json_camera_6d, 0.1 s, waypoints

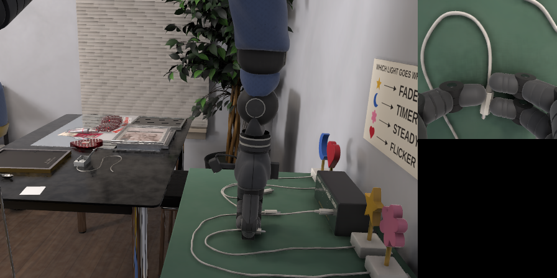R 79 190 804, -4 96 26, 11 -26 96, 2, tips 0 -13 158, 15 11 159, -15 13 160. Camera 402, 3 -96 -26
{"arm": {"position": [0.079, 0.190, 0.804], "rotation": [-0.993, -0.071, 0.097, 0.112, -0.257, 0.960], "gripper": 0.002, "thumb": [0.000, -0.013, 0.158], "index": [0.015, 0.011, 0.159], "middle": [-0.015, 0.013, 0.160]}}

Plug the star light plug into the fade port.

{"arm": {"position": [0.090, 0.154, 0.805], "rotation": [-0.993, -0.072, 0.088, 0.104, -0.264, 0.959], "gripper": 0.000, "thumb": [0.000, -0.003, 0.152], "index": [0.015, 0.002, 0.155], "middle": [-0.015, 0.005, 0.156]}}
